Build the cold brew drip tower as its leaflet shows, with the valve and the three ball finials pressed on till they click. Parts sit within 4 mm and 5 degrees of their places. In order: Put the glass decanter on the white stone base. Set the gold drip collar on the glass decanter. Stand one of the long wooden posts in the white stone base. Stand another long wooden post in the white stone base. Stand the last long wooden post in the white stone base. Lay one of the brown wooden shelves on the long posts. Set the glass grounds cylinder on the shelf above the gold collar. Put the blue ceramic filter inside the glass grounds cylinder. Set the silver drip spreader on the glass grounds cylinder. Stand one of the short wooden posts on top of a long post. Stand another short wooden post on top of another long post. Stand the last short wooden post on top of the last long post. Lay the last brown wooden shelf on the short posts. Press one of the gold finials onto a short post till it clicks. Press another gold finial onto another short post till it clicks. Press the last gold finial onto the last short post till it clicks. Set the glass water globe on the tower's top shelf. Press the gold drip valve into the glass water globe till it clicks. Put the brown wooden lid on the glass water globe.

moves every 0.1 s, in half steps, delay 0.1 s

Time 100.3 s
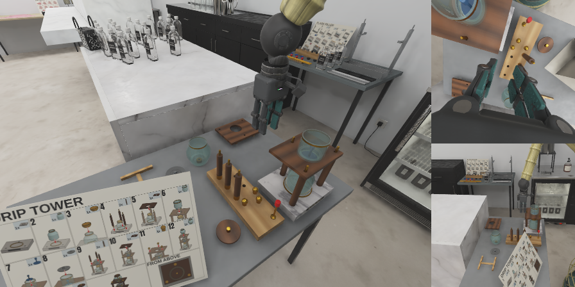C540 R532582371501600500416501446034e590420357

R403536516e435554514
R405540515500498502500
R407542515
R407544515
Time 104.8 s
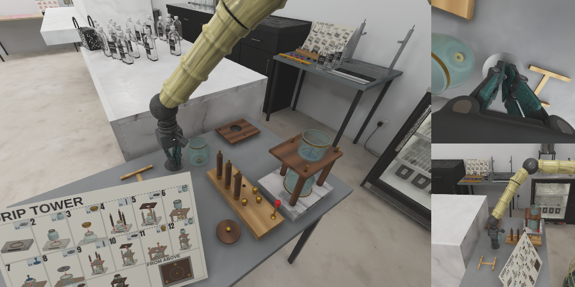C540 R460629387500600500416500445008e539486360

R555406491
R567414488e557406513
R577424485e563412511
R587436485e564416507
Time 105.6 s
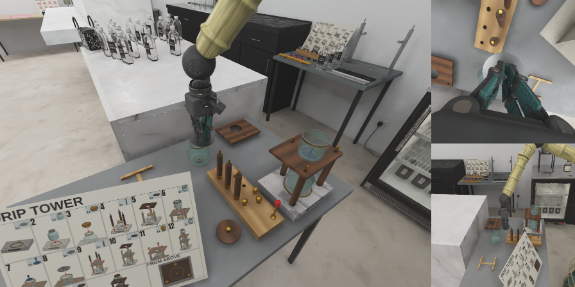C540 R490596380499600500416499445008e563445362

R599454482e569436496
R601458482e570440493
R600460480e570444491
R600462480e571446487
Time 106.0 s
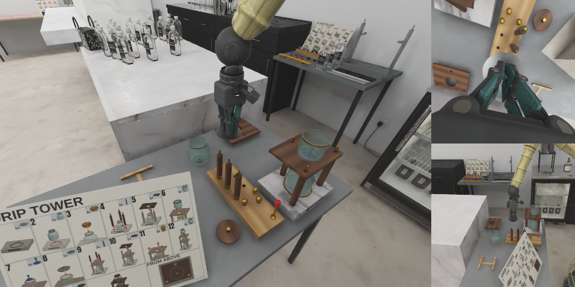C540 R512587376499600500417499445008e579430361

R602464479e570448485
R602466481e572452484
R602468481e572454482
R604470481e571456479
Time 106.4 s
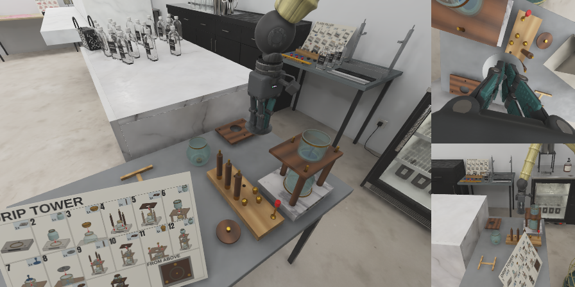C540 R533579372499600500417499445008e595418357

R604472479500502498500e570458477
R604480479e569464477
R604488481e558470478
R593504484e535480483
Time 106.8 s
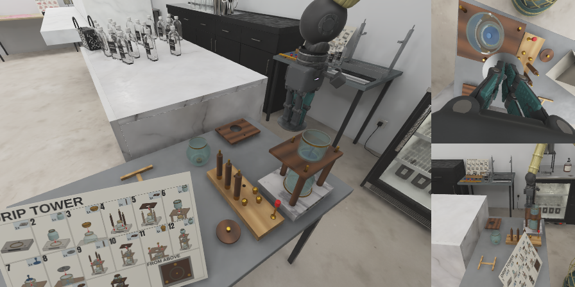C540 R556573367499600500416499445008e611409352

R572520484e508492492
R543528490e484504500
R517526496e472508505
R506514499e481506505
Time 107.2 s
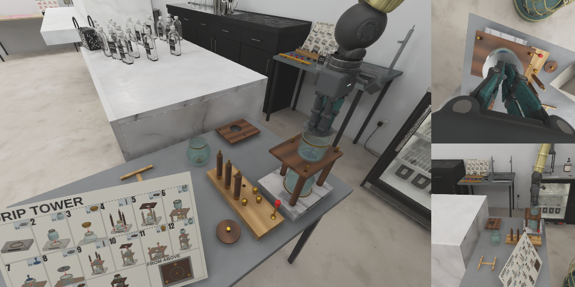C540 R572577364499600500416499445008e614407350

Re492502502
R501498498
hold
hold
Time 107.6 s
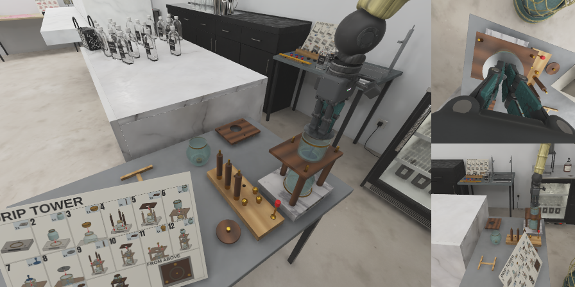C540 R573579364500600500416500445008e611408351

hold
hold
R498498500
hold
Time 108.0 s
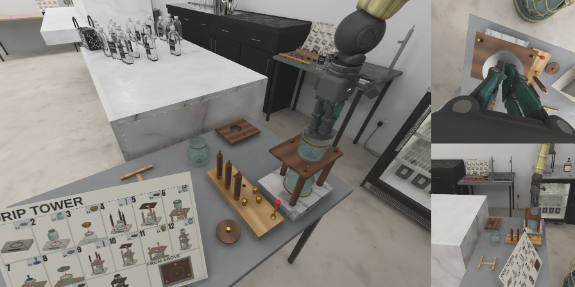C540 R573579364500600500416500445008e611408351

hold
R500500498
hold
R500500498
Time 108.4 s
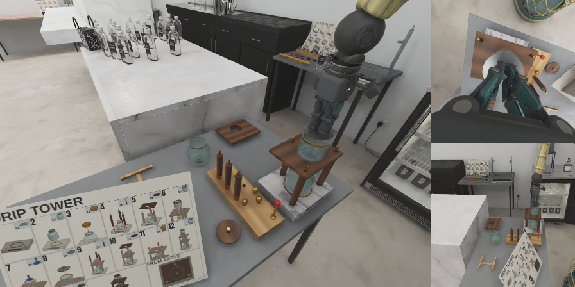C540 R572579364500600500416500445008e611408351

R500502498
R501506496
R501508496e488504501
R500508498e488506503
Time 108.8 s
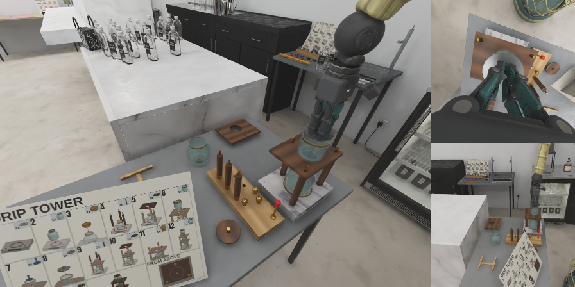C540 R572580364500600500416500446008e610408351

R500508498e488506503
R500508498e486506503
R500508498e486506503
R500508498e488506501
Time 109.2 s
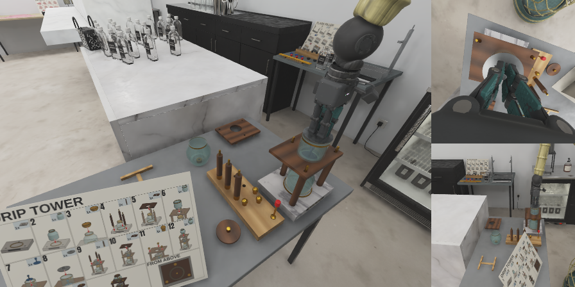C540 R572582364500600500416500445008e606409352

R500508498e488506501
R500508500e488506503
R500506500e488504503
R500504498e492504502
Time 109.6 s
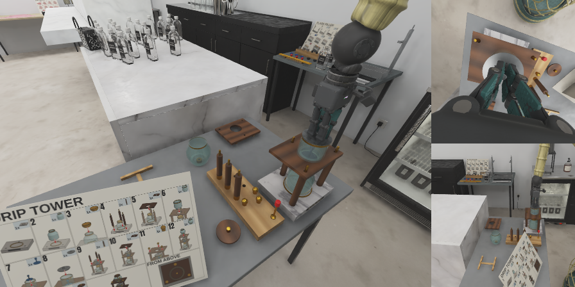C540 R572584364500600500416500445008e604410352

R500500498
hold
R500500500
hold
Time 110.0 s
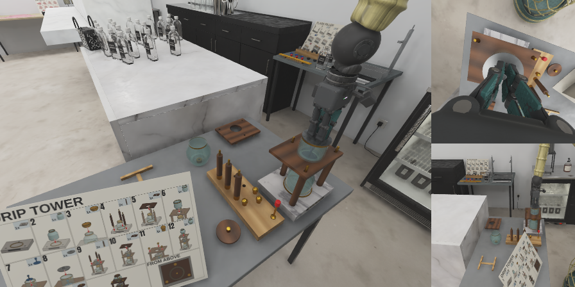C540 R572584363500600500416500446008e604410352

hold
hold
R500500500500500500518
hold
hold
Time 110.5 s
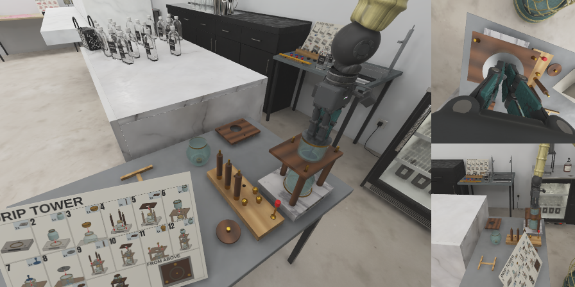C540 R572584364500600500416500446008e604410353

R500500498
hold
hold
hold
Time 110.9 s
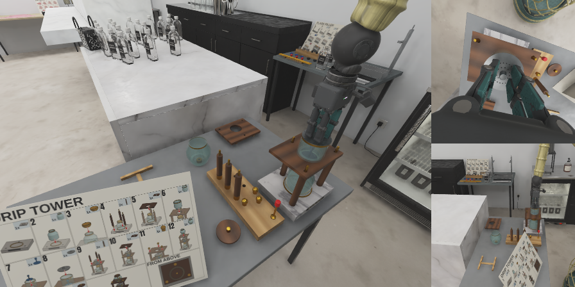C540 R572584364500600500416500446026e604410353

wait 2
R500486500
R500472498
R493456496
R482448494502500500508
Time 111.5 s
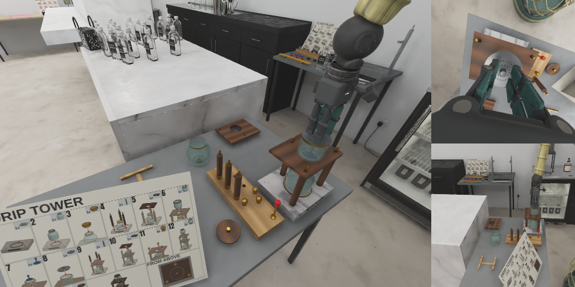C540 R572580363500600500416500446026e608409352

R452458489
R422476484e478500495
R405502482e446516505
R405524482e416524508
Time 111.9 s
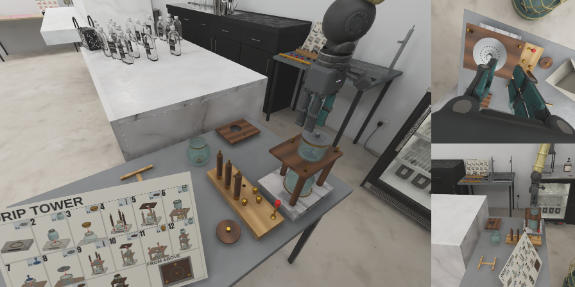C540 R560572361500600501416501446034e610405348

R406538480498498500500e403532507
R408542479e402538505
R408548479e404542503
R411552481e403546501
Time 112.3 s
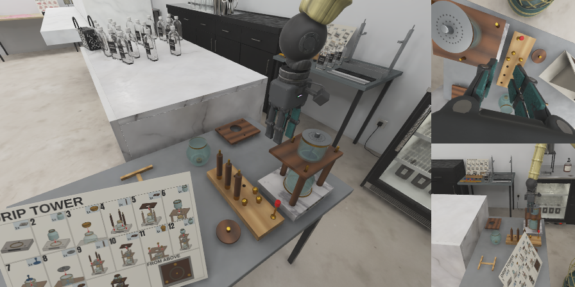C540 R540580357501600500416501445034e589411349

R415558482e407550500
R420560483e411552499
R435560485e421552499
R452554489e435546497
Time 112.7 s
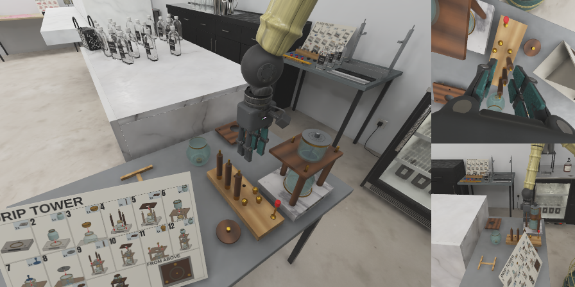C540 R522593353501600500416501445034e569423349

R471544493e454536497
R489530497e473524498
R498516499
R500504500
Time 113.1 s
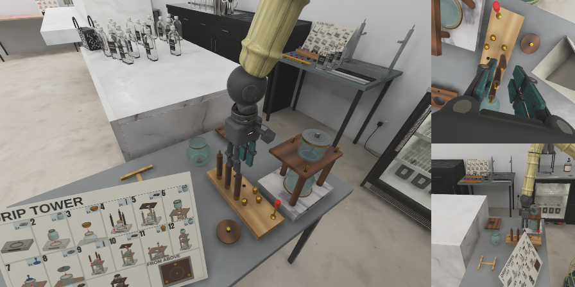C540 R516602352501600500416501445034e557431349

hold
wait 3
R502500500
hold
hold
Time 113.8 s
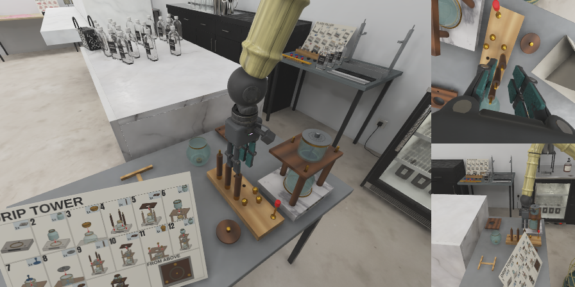C540 R516602352500600500416500445034e557431349

hold
R502512501
R503528503
R500548502
